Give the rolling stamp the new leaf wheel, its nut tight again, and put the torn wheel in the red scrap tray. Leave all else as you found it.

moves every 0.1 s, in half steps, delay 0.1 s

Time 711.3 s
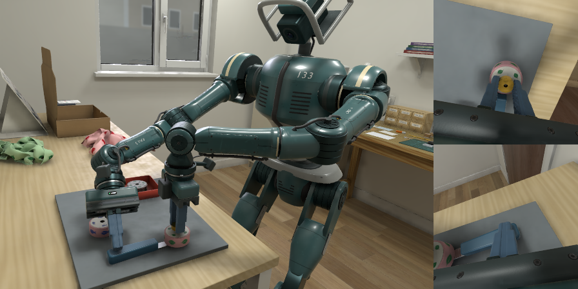C518 R455608393532560427409499460000e471568500 L485608414500600501542500409024e559548413

L498500499499510502500
hold
hold
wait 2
L497500498500500500500
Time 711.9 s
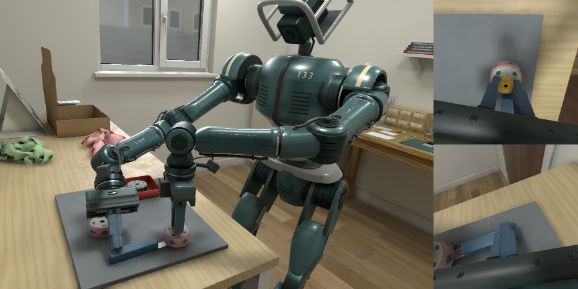C518 R455608393532560427409499460000e471568500 L485608414500600500533500405024e560548413

hold
hold
L497500498500500500513
hold
hold
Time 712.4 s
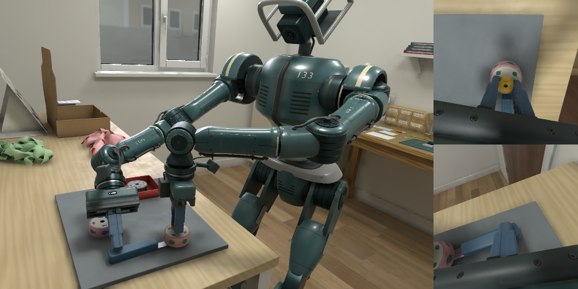C518 R455608393532560427409499460000e471568500 L484607414500600501532501405029e559547413

hold
L500502497500492500500
L498502499500454500500
L500502500500412500500e502510501
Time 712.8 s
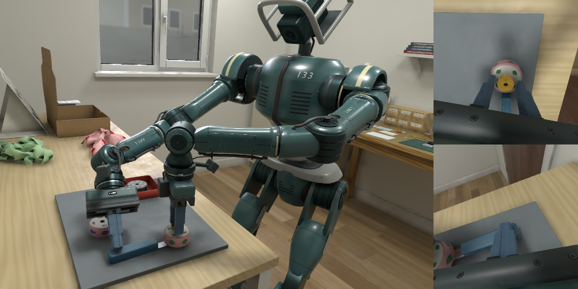C518 R455608393532560427409499460000e471568500 L484607414500600500539500408037e559547413

L500502500500394500500
L500502500502390501500
L498502499502390501500
L500502497502390501500
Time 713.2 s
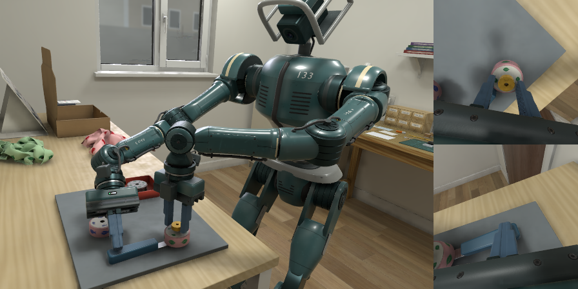C518 R455608393532560427409499460000e471568500 L484607414500600500593500464037e559549414

L498502499502392501500
L500502500501392498500e501512506
L500502500501390498500
L498502499502390501500
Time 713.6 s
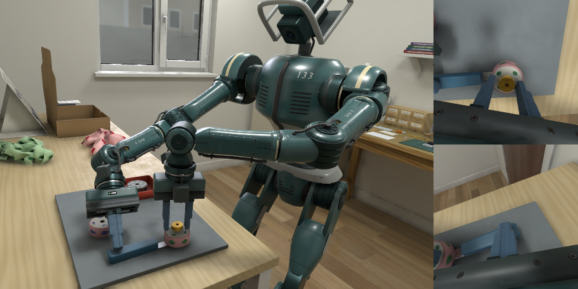C518 R455608393532560427409499460000e471568500 L484607414500600500589500545037e559552414

L498502499502392501500
L500502497500392500500
L500502500500392500500
L500500500502390501500e502516504
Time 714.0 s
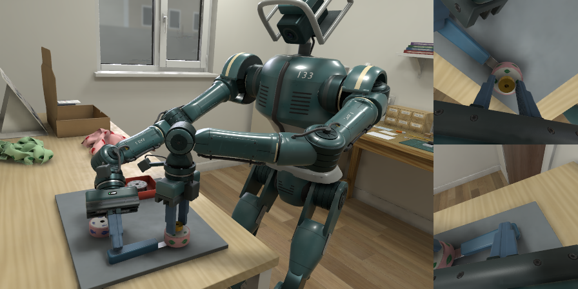C518 R455608393532560427409499460000e471568500 L484608414500600500527500596037e559553415

L498502499502390501500
L498502499500392500500
L498502499500390500500
L500502500500390500500
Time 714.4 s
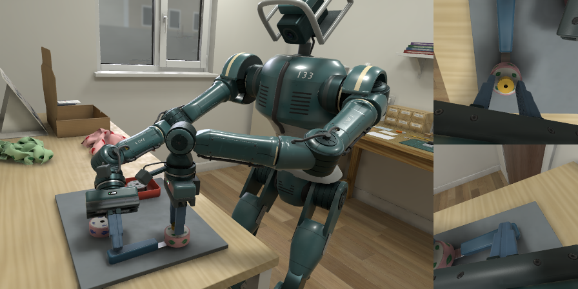C518 R455608393532560427409499460000e471568500 L484608414500600500447500585037e559556416

L500502500502392501500
L498502499502390501500
L498500499501390498500e496514512
L500500500501392498500
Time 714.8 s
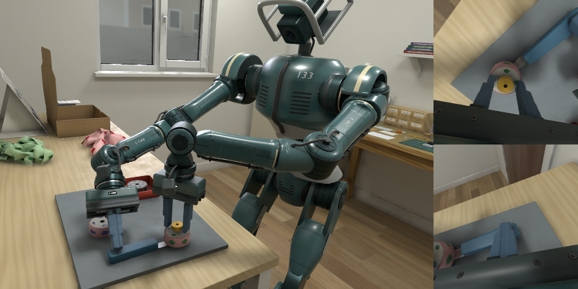C518 R455608393532560427409499460000e471568500 L484608414500600500404500527037e559558417

L500502500500392500500
L498502499502392501500
L498502499502390501500
L500502500500398500500
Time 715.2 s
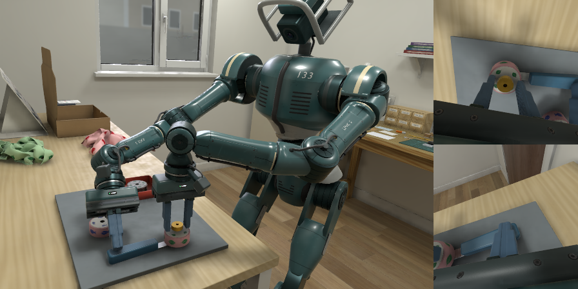C518 R455608393532560427409499460000e471568500 L484607414500600500421500439037e559562419

L500502500500438500500
L498502499500478500500
hold
hold
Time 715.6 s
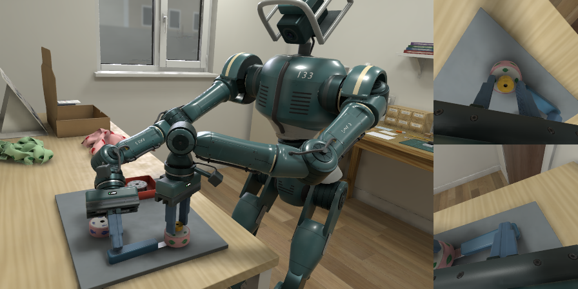C518 R455608393532560427409499460000e471568500 L484607414500600500450500413037e558563420

L498502499500500500463
hold
hold
hold
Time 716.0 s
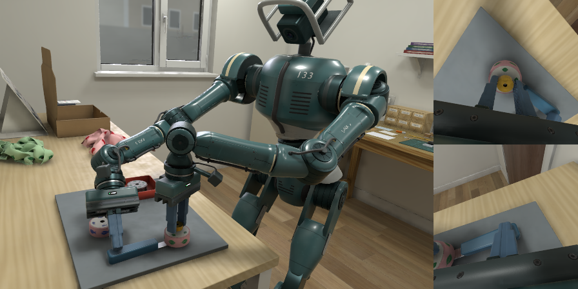C518 R455608393532560427409499460000e471568500 L484608414500600500450500413025e558563420

hold
hold
L500502497500508500500
L500502497500548500500
L500502497500588500500
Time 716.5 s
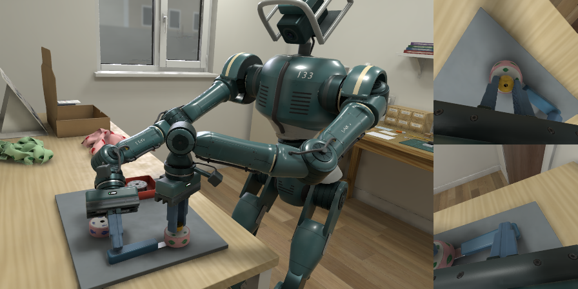C518 R455608393532560427409499460000e471568500 L484608414500600500444500417024e559562420

L500502497498604499500e499490494
L498502499498610499500
L498502499498610499500
L498502499498610499500
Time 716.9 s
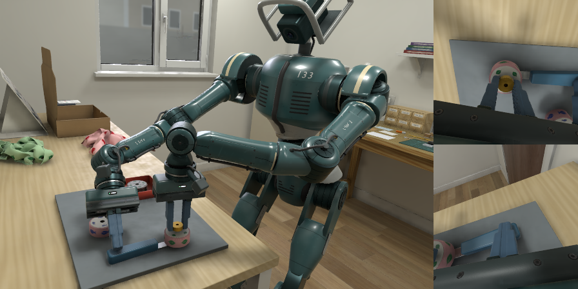C518 R455608393532560427409499460000e471567500 L484608414500600500402500482024e559559418

L497502498498610499500
L497502498500610500500
L497502498499608502500
L497502498497610500500
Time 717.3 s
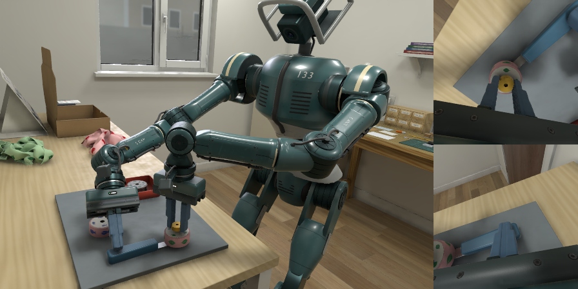C518 R455607393532560427409499460000e471567500 L485608414500600501421500561024e559556416

L496502499497610500500
L496502499499610502500e500496497
L496502499499610502500
L496502499497610500500
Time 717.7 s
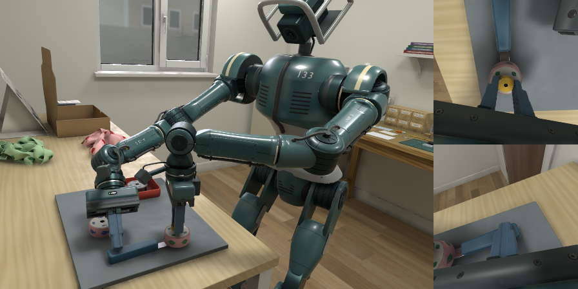C518 R455607393532560427409499460000e471568500 L485608414500600501492499600024e559554415

L496502499497610500500
L496502499499610502500
L496502499499610502500
L496502499499610502500
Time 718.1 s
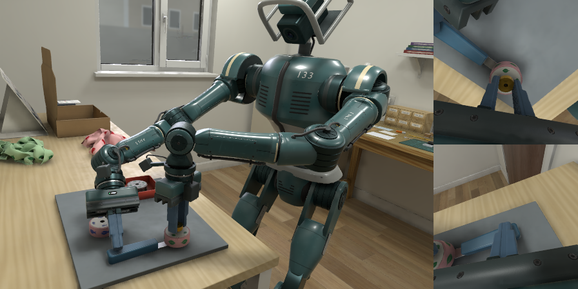C518 R455607393532560427409499460000e471568500 L485608414501600501561499579024e559552415

L496500499499610502500
L497500500499610502500
L497500500499610502500
L497500500499610502500
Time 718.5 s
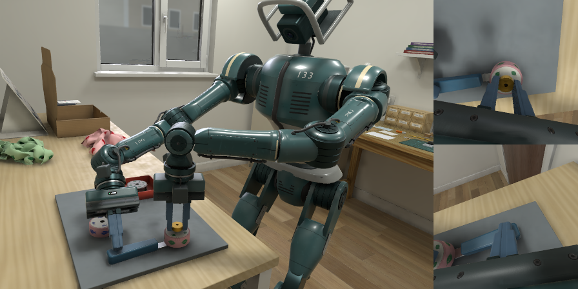C518 R455608393532560427409499460000e471568500 L485608414501600501600499498024e559549414

L497500500499610502500
L497500500499610502500e501500498
L497500500499610502500
L497500500499604502500
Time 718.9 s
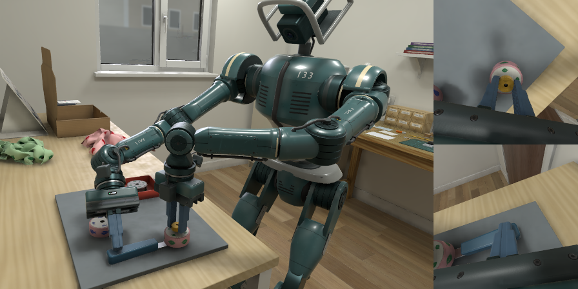C518 R455608393532560427409499460000e471568500 L484608414500600500573500432024e559549413

L498500499499562502500
L498500499500522500500
hold
hold
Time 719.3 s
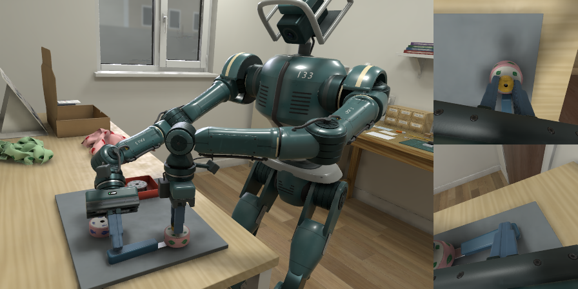C518 R455607393532560427409499460000e471568500 L484608414500600501531500405024e559548413

hold
L498500499500500500513
hold
hold
hold
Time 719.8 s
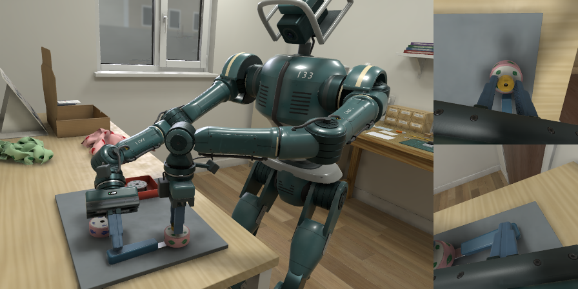C518 R455608393532560427409499460000e471568500 L484608414500600500531500405037e559548413

L500502500500492500500
L500502500500452500500
L500504497500412500500
L498504499500394500500
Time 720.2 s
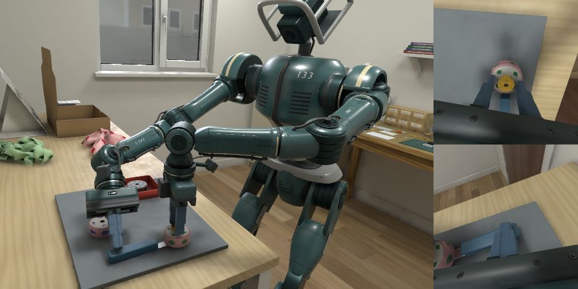C518 R455608393532560427409499460000e471568500 L484608414500600500546500411037e559548413

L498502499502390501500
L498500499502390501500
L501500498502390501500
L500502500502392501500e500516503
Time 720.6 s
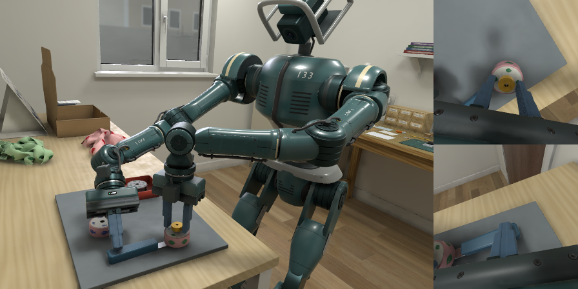C518 R455608393532560427409499460000e471568500 L484608414500600500599500483037e560550413

L498502499501392498500
L498502499501392498500
L498502499500392500500
L500502500502390501500
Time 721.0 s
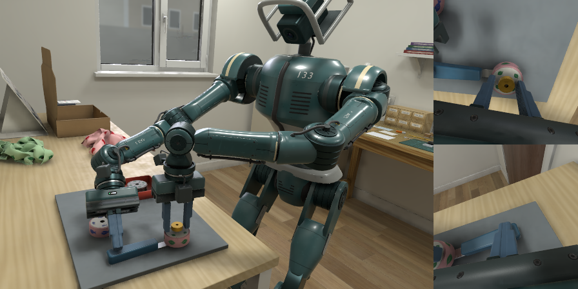C518 R455608393532560427409499460000e471568500 L484608414500600500579500561037e559552415

L500502500502390501500
L500502497500390500500
L498502499500392500500
L500502500500392500500
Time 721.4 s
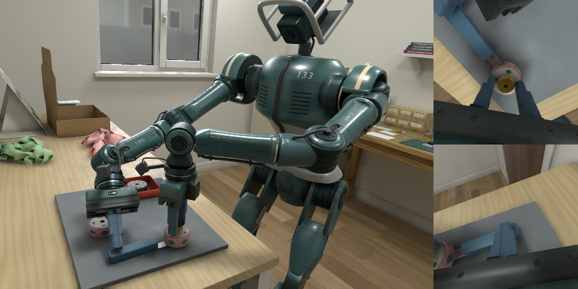C518 R455608393532560427409499460000e471568500 L484608414500600500507500600037e559554415

L500500500502390501500
L498500499502390501500e499518507
L498502499500392500500
L500502500500390500500
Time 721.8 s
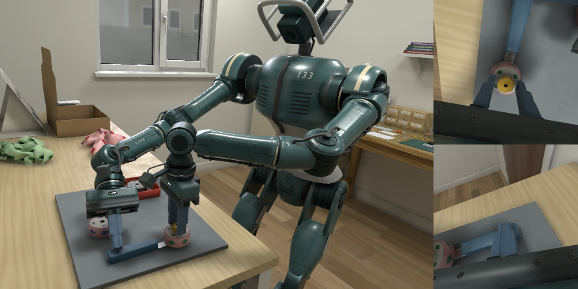C518 R455608393532560427409499460000e471568500 L484608414500600500431500573037e559557416

L500502500500390500500
L498502499500390500500
L498502499502390501500
L498502499502392501500
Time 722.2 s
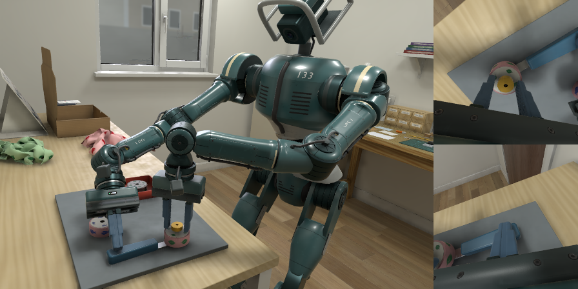C518 R455608393532560427409499460000e471568500 L484608414500600499400500498037e559559418

L500502497503390500500
L500502500503390500500
L500502500500400500500e497518513
L498502499500438500500
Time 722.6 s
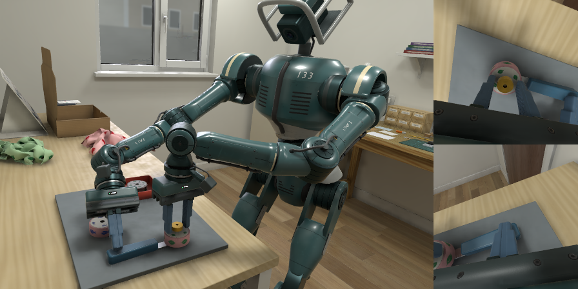C518 R455608393532560427409499460000e471567500 L484608414500600500434500425037e559563420

L498502499
hold
L498500499500500500500
hold
L500502500500500500463
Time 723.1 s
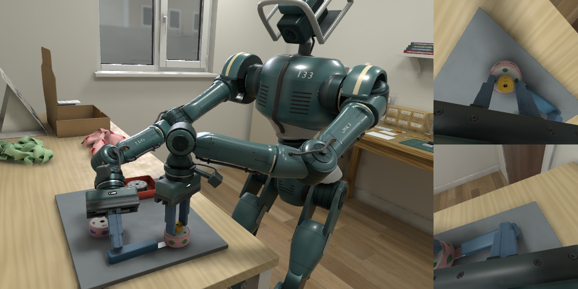C518 R455608393532560427409499460000e471567500 L484608414500600500449500414037e558563420

L500502500
hold
hold
hold
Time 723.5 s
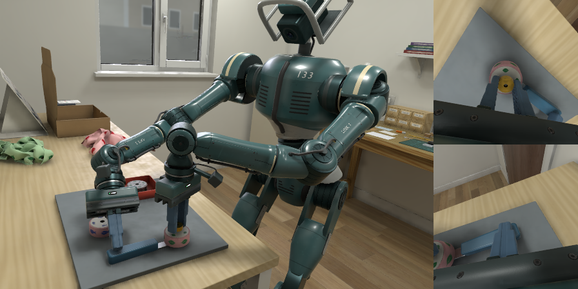C518 R455608393532560427409499460000e471567500 L484608414500600500449500414024e558563420

hold
L498502499500508500500
L498502499498546499500
L498502499498588499500
L498502499500604500500
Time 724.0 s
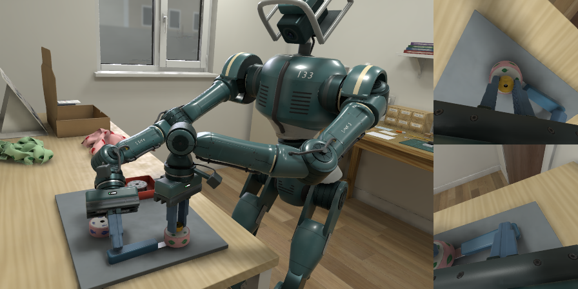C518 R455608393532560427409499460000e471567500 L484608414500600500437500423024e558562420

L498502499500608500500
L498502499498610499500
L498502499498608499500
L500502497497610500500
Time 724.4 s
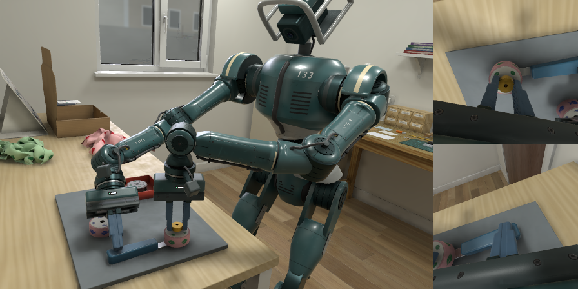C518 R455607393532560427409499460000e471567500 L484608414500600501400500503024e559558417

L497502498497610500500
L497500498498610499500
L497502498500610500500e502494497
L497502498499608502500
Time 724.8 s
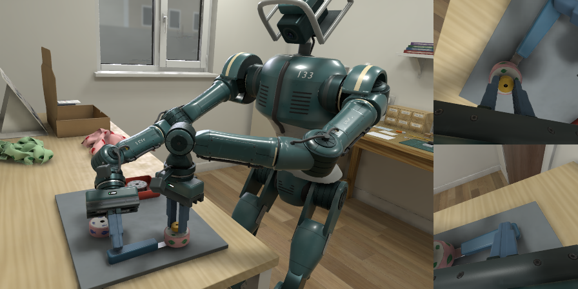C518 R455608393532560427409499460000e471567500 L484608414501600500428500569024e559556416

L497500498499608502500
L497500498497608500500
L497502498497608500500
L497502498499610502500
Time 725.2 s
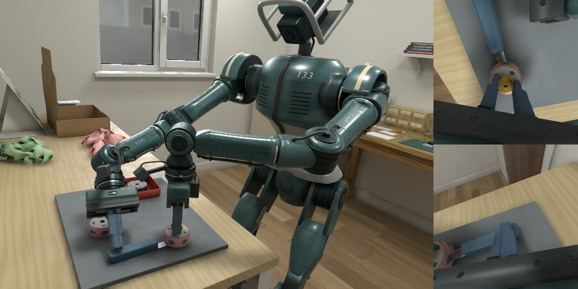C518 R455607393532560427409499460000e471568500 L484608414500600500513500599024e559553415

L497502498499610502500
L497500498497608500500
L497500498497608500500
L497502498497610500500
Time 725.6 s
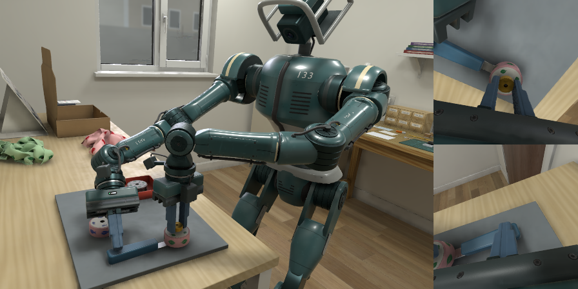C518 R455607393532560427409499460000e471568500 L484608414501600501582499557024e559551414

L497500498499610502500
L498500499499608502500e502500497
L498500499499608502500
L498500499499610502500
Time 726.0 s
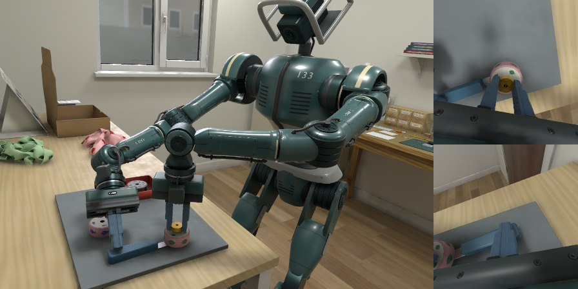C518 R455608393532560427409499460000e471568500 L484608414500600501599500488024e559550414

L498500499497610500500
L498500499497610500500
L498500499499602502500
L498500499500564500500
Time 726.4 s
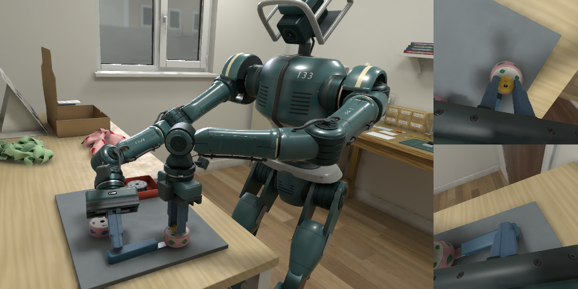C518 R455608393532560427409499460000e470568500 L484608414500600500550500413024e559548413

hold
hold
hold
L498500499500500500513
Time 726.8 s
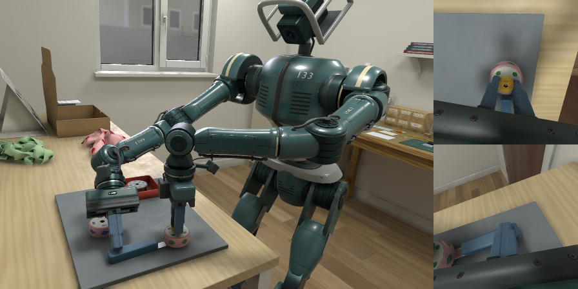C518 R455608393532560427409499460000e470568500 L484608414500600500533500406024e559548413

hold
hold
hold
L498502499500476500500
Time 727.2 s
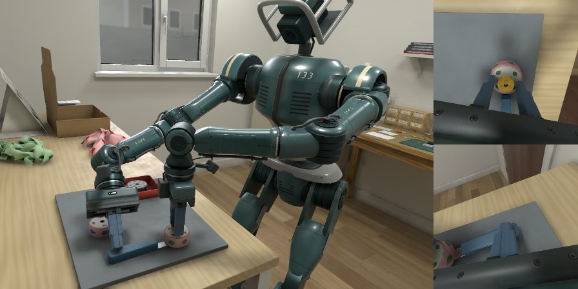C518 R455608393532560427409499460000e470568500 L484608414500600500533500406037e559548413

L498502499500434500500
L500502500500406500500
L500504500502398501500
L498504499502396501500
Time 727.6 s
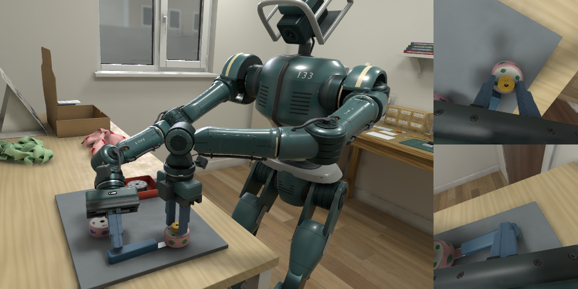C518 R455608393532560427409499460000e470568500 L484608414500600500582500442037e559549413

L500502497502398501500e499510502
L500500500502398501500
L500502500500396500500
L498502499501396498500
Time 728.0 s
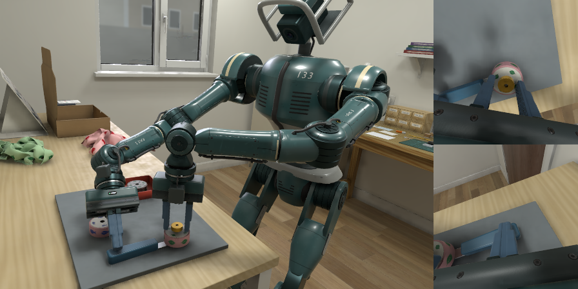C518 R455608393532560427409499460000e471568500 L484608414500600500599500517037e559550414

L498502499502398501500
L498502499502398501500e503514502
L500502497502396501500
L500502500500396500500
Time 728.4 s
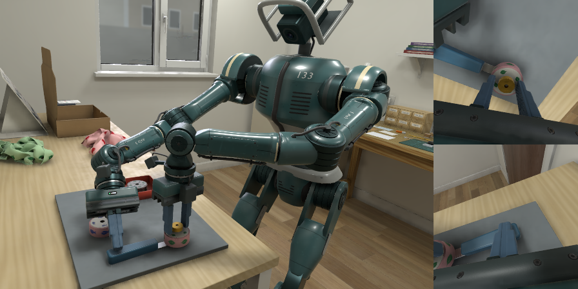C518 R455608393532560427409499460000e470568500 L484608414500600500566500575037e559552414

L500500500500398500500
L500502500502398501500
L498502499502398501500
L498502499501396498500
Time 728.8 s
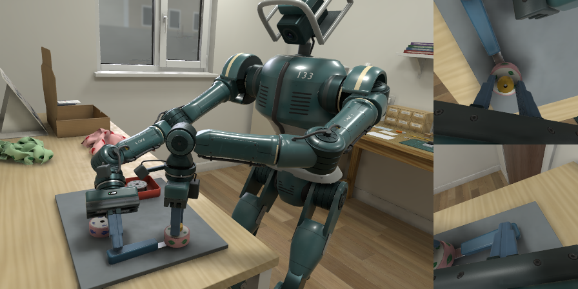C518 R455608393532560427409499460000e470568500 L484608414499600500493500600037e560554415

L498500499501396498500e497514510
L500502500500396500500
L500502500500398500500
L498502499500422500500
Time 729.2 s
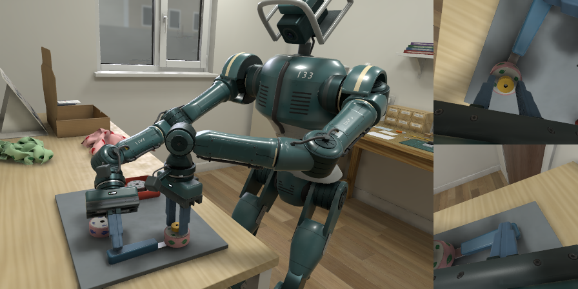C518 R455608393532560427409499460000e471568500 L484608414500600500418500558037e559557417

L498502499500462500500
hold
hold
hold
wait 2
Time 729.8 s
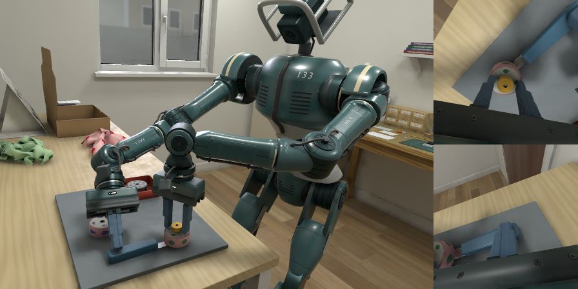C518 R455608393532560427409499460000e471568500 L484608414500600500410500543037e559558417

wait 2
L501502498500500500495
hold
L498502499500500500495
hold
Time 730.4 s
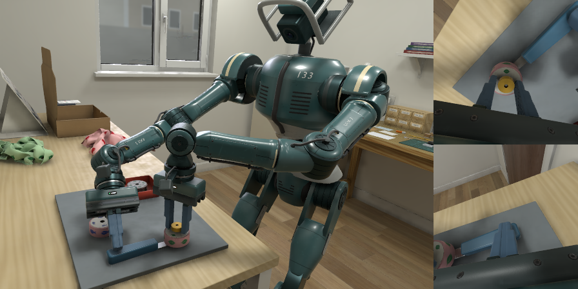C518 R455608393532560427409499460000e471568500 L485608414500600500410500543028e559558417

L498502499500500500495
hold
L500502500500500500495
hold
L500502500501524498500
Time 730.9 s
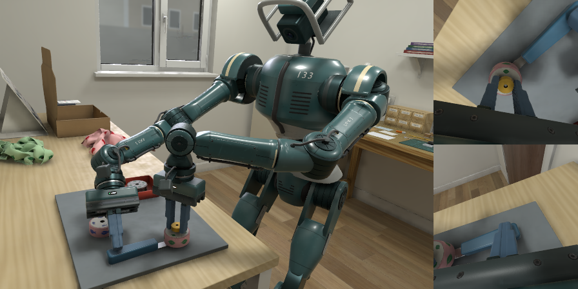C518 R455608393532560427409499460000e471568500 L484608414500600499410500543024e559558417

L498502499501564498500
L498502499500592500500
L500502500500600500500
L500502500498602499500
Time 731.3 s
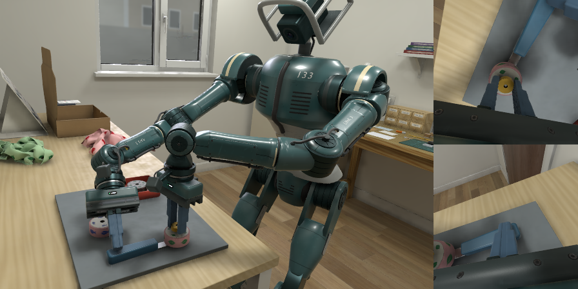C518 R455608393532560427409499460000e471568500 L484608414500600500443500582024e559555416

L498502499498604499500
L500502497500602500500
L500502497500602500500
L500502497498602499500
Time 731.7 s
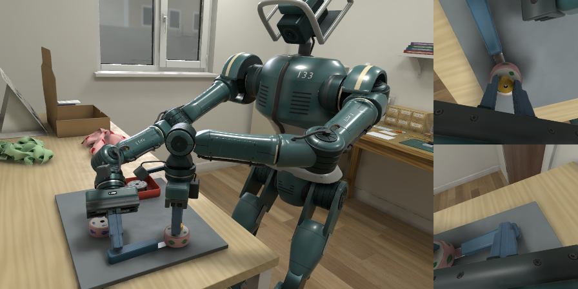C518 R455608393532560427409499460000e471568500 L484608414500600501517500599024e560553415

L500502497498602499500
L500502497497602500500e500496497
L500502497497600500500
L500502497498602499500
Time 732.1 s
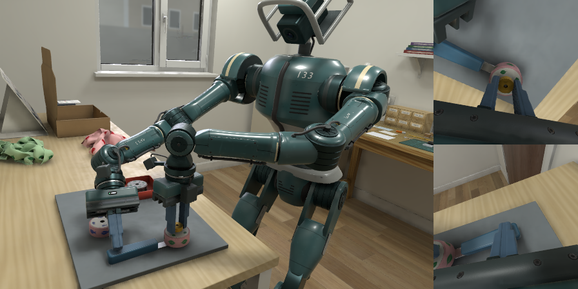C518 R455608393532560427409499460000e471568500 L484608414500600500581500558024e560551414

L500502497498604499500
L498502499497602500500
L498502499498602499500
L498502499500594500500
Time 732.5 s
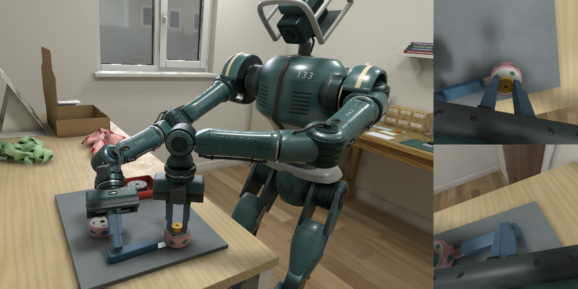C518 R455608393532560427409499460000e471568500 L485608414500600500599500485024e559549414

L498502499500582500500
L497502498498572499500
L497502498498570499500
L497502500500556500500
